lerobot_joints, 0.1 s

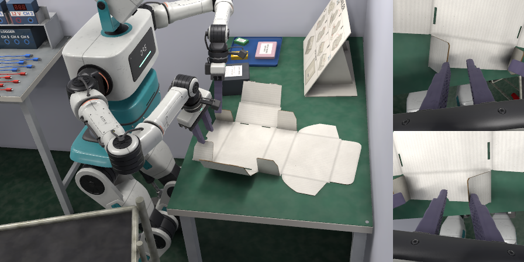R joints 85 47 -85 128 -90 75 -80, 351 -81 84, 3 32 -95, -33 -89 -31, 41. L joints 88 42 -86 123 -86 76 -86, 359 62 89, -1 -30 -95, 23 -93 29, 30. Torso joints 303. Base. Camera 814 -1303 1118, -29 73 -61, 95 28 -12
{"right_j1.pos": 85.4, "right_j2.pos": 47.4, "right_j3.pos": -84.7, "right_j4.pos": 128.2, "right_j5.pos": -90.1, "right_j6.pos": 74.7, "right_j7.pos": -79.9, "right_grip.pos": 32, "left_j1.pos": 88.1, "left_j2.pos": 41.7, "left_j3.pos": -86.3, "left_j4.pos": 122.5, "left_j5.pos": -86.3, "left_j6.pos": 75.5, "left_j7.pos": -86.5, "left_grip.pos": 23, "t1.pos": 303.2, "forward.pos": 0.0, "left.pos": 0.0, "turn_left.pos": 0.0}

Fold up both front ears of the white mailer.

{"right_j1.pos": 86.1, "right_j2.pos": 47.4, "right_j3.pos": -83.1, "right_j4.pos": 124.1, "right_j5.pos": -86.9, "right_j6.pos": 75.9, "right_j7.pos": -69.8, "right_grip.pos": 36, "left_j1.pos": 90.6, "left_j2.pos": 42.3, "left_j3.pos": -85.9, "left_j4.pos": 123.4, "left_j5.pos": -85.4, "left_j6.pos": 78.6, "left_j7.pos": -68.2, "left_grip.pos": 34, "t1.pos": 302.9, "forward.pos": 0.0, "left.pos": 0.0, "turn_left.pos": 0.0}
